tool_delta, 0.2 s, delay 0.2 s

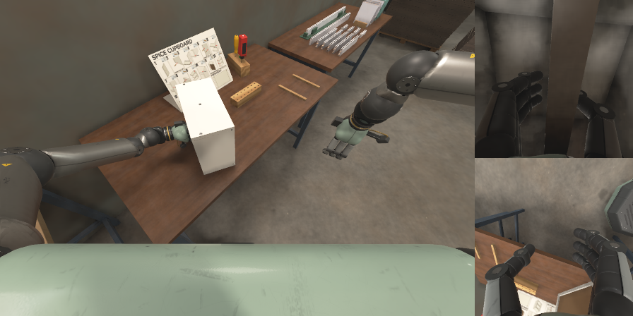R 351 493 378, 9 97 25, -43 26 -86, 63, tips 0 -41 145, 23 40 147, 0 40 147, -23 39 147. L -131 562 519, 93 12 34, -34 0 94, 38, tips 0 28 145, 23 -26 147, 0 -27 147, -23 -26 147. Base. Head 0 57. Camera 696, 0 84 54, 100 0 0

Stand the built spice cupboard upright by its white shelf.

R500500500500500500499t500500500m500500500r500500500 L500500500500500500484t500492500i500509500m500509500r500508500 B500500500
